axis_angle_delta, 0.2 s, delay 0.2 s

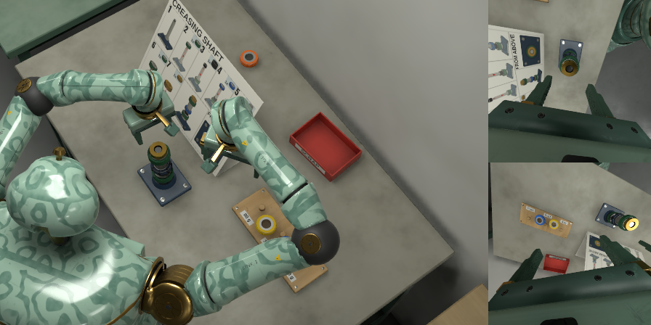R 395 -240 361, 0 0 -100, 0 100 0, 110. L 441 -19 282, 1 1 -100, -77 63 -1, 66. Base. Camera -235 -474 1760, 41 14 -90, 35 -94 2

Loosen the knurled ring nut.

right position: 0.0 0.0 0.0
left position: 0.0 -0.3 -4.1; rotation: 0.01 0.01 1.00 1.9
base: 0.0 0.0 0.0
